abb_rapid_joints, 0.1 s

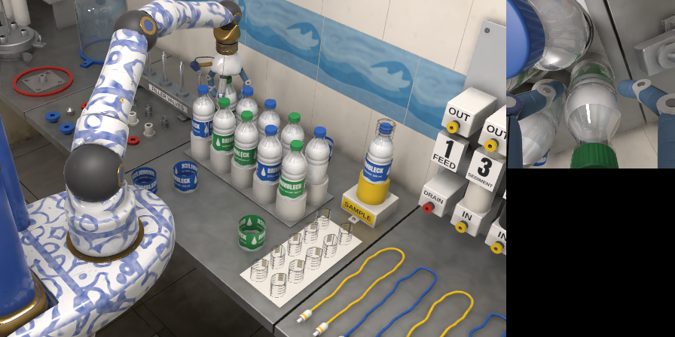R joints -42 59 -42 59 37 74 -30, 609 238 159, -1 0 -100, 81 58 -1, 69, tips 0 -41 147, 37 21 147, -38 21 147. Torso joints 581. Base. Camera -342 -814 1027, 56 55 -62, 72 -69 4
MoveAbsJ [-42.4,59.1,-42.3,59.2,37.3,74.3,-30.5], vmax, fine, tool0;
g_MoveTo 69.0;
Set_thumb [0.0,-41.4,146.9];
Set_index [37.2,21.1,147.0];
Set_middle [-37.6,21.5,146.7];
Set_torso [581.4];
Set_base [0.0,0.0,0.0];

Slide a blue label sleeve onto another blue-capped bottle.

MoveAbsJ [-42.6,55.2,-42.8,58.8,35.1,77.9,-30.7], vmax, fine, tool0;
g_MoveTo 82.9;
Set_thumb [0.0,-50.4,146.9];
Set_index [43.2,25.1,147.0];
Set_middle [-43.6,25.5,146.7];
Set_base [0.0,-0.2,0.0];
